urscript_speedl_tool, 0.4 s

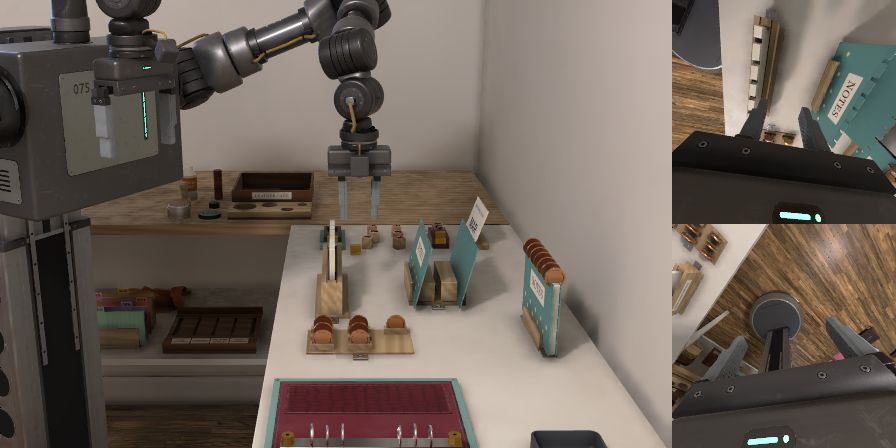R -283 228 1202, 0 100 0, -53 0 -85, 110. L 41 411 1477, 1 100 -1, 100 -1 0, 44. Camera 570, 0 28 96, 100 0 0

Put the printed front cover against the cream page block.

speedl(in_tool([0.000, 0.000, 0.000, 0.00, 0.00, 0.00]), a=5) # right
rq_move(0) # right
speedl(in_tool([0.019, 0.182, 0.016, 0.01, 0.02, 0.00]), a=5) # left
rq_move(126) # left
